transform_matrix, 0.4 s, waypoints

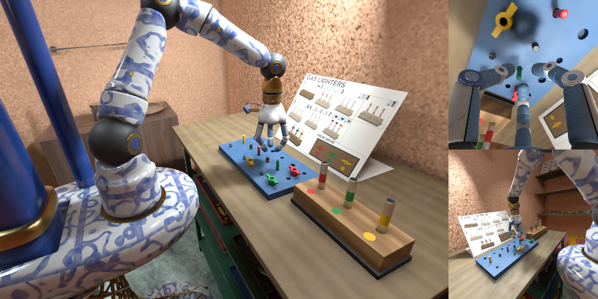R 503 49 101, 0 0 -100, 100 1 0, 27, tips 0 -22 147, 19 11 147, -19 11 147. Base. Camera 102 -544 456, 33 83 -45, 92 -40 -6
matrix: -0.012 1.000 -0.003 0.503 1.000 0.012 -0.003 0.049 -0.002 -0.003 -1.000 0.101; gripper: 0.027; thumb: 0.000 -0.022 0.147; index: 0.019 0.011 0.147; middle: -0.019 0.011 0.147
base: 0.000 0.000 0.000

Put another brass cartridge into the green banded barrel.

matrix: -0.013 1.000 0.002 0.512 1.000 0.013 0.004 0.078 0.004 0.002 -1.000 0.073; index: 0.018 0.011 0.147; middle: -0.018 0.010 0.147
